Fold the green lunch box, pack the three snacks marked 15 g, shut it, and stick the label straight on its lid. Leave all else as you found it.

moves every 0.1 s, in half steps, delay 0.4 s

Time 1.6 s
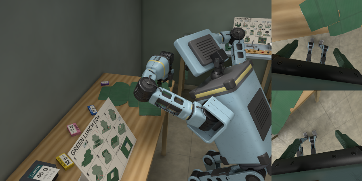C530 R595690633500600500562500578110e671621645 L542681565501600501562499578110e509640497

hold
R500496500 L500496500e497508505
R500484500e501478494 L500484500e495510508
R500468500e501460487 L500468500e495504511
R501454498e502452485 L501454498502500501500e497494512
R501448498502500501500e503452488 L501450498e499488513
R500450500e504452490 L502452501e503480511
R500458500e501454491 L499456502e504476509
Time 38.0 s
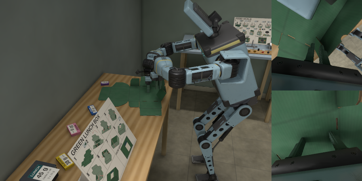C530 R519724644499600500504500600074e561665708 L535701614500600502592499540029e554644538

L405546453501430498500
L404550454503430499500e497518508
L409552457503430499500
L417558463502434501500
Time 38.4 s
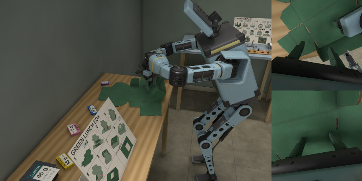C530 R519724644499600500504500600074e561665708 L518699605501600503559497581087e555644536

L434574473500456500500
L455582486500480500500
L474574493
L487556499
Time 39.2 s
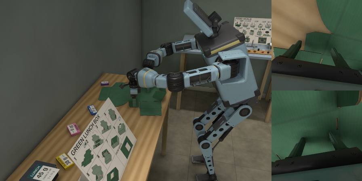C530 R519724644499600500504500600074e561665708 L493724594500600505501495600090e554656545

hold
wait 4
L497508501
L497510501
hold
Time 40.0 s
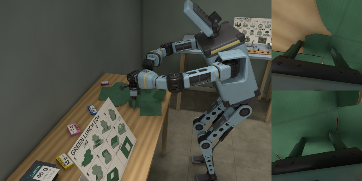C530 R519724644499600500504500600074e561665708 L493725594500600505502495600090e554657545

hold
L495508511
L496506518
L496504521
hold
L496500510
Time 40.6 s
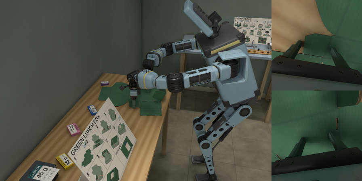C530 R519724644499600500504500600074e561665708 L493725594500600504502496600091e553657546

R501534498 L496494510e501490498
L496486510
L497480512
L497480512
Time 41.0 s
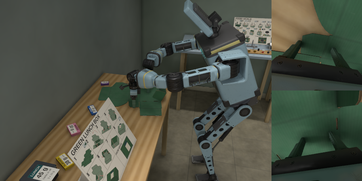C530 R519724644499600500504500600074e561665708 L493725596500600504501496600091e553657548

L498478515
L497478517
L497478520
L498478522
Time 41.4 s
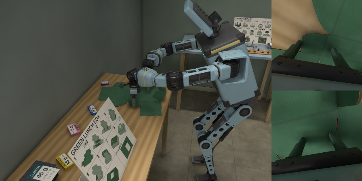C530 R519724644499600500504500600074e561665708 L493720596500600504502496600091e553654548

L496482521
L496494502
L496510483
L495534471
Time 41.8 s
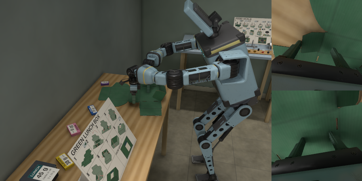C530 R519724644499600500504500600074e561665708 L493716598500600504502496600091e552652548

L495548474
L496546483
L497536498e502510501
L496520514504500500500
